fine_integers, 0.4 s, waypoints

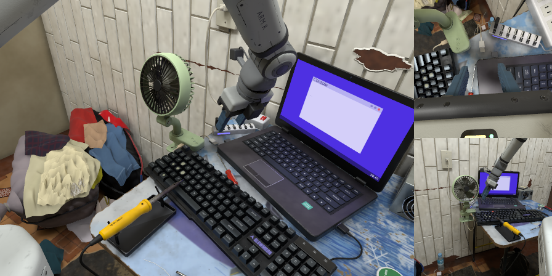R 470 549 102, -18 38 -90, 91 42 0, 50. Camera 315 -42 480, 13 81 -58, 99 -13 5
47014,54876,10179,-14754,-23190,-3255,4980

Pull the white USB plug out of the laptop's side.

done
